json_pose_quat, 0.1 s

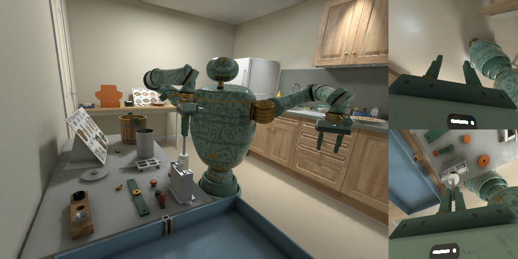R 503 23 1037, 1 -1 -100, -68 -73 0, 9. L 166 525 984, 0 1 -100, 9 -100 -1, 50. Base. Camera 1072 386 1232, -84 -47 -26, -50 86 5
{"right": {"position": [0.503, 0.023, 1.037], "rotation": [0.002, 0.931, -0.365, 0.005], "gripper": 0.009}, "left": {"position": [0.166, 0.525, 0.984], "rotation": [0.004, -0.999, -0.045, 0.001], "gripper": 0.050}, "base": [0.000, 0.000, 0.000]}

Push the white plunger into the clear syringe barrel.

{"right": {"position": [0.504, 0.022, 1.034], "gripper": 0.006}}
